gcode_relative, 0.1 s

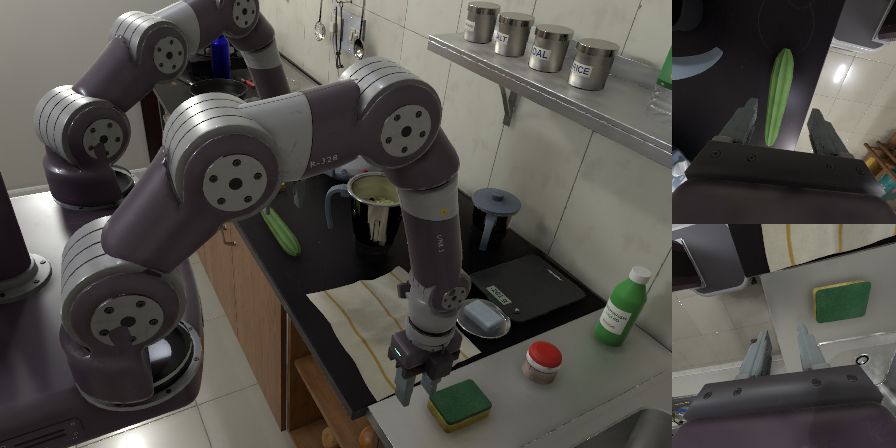R 439 -217 121, 0 0 -100, 100 -1 0, 38. L 447 357 121, -1 -1 -100, -100 -1 1, 71. Base. Camera 56 -612 789, 40 72 -57, 89 -45 6

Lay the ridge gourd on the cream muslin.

T2 G91 G1 X1.2 Y4.1 Z-5.5
